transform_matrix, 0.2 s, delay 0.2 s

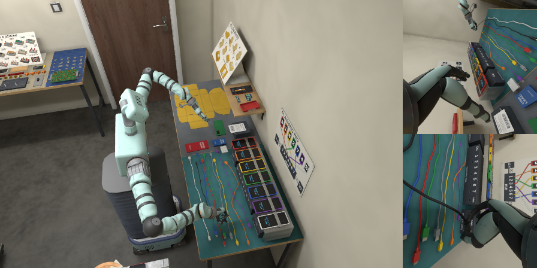R 456 -446 112, 36 -45 -82, 78 62 1, 1, tips 14 27 90, 18 44 92, 5 37 53. L 470 218 276, 59 -3 -81, -18 97 -17, 81, tips 13 10 103, 18 -89 104, 3 -90 105. Base. Camera 242 -1133 1635, 10 66 -75, 98 -19 -3
right matrix: -0.508 0.781 0.363 0.456 0.642 0.624 -0.445 -0.446 -0.574 0.006 -0.819 0.112; gripper: 0.001; thumb: 0.014 0.027 0.090; index: 0.018 0.044 0.092; middle: 0.005 0.037 0.053
left matrix: -0.787 -0.181 0.590 0.470 -0.248 0.968 -0.034 0.218 -0.565 -0.173 -0.807 0.276; gripper: 0.081; thumb: 0.013 0.010 0.103; index: 0.018 -0.089 0.104; middle: 0.003 -0.090 0.105
base: 0.000 0.000 0.000

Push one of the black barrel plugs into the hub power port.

right matrix: -0.642 0.624 0.446 0.488 0.518 0.782 -0.348 -0.351 -0.566 0.008 -0.824 0.110; gripper: 0.000; thumb: 0.015 0.031 0.088; index: 0.017 0.041 0.090; middle: 0.005 0.037 0.054
left matrix: -0.787 -0.180 0.590 0.471 -0.248 0.968 -0.035 0.218 -0.565 -0.174 -0.807 0.275
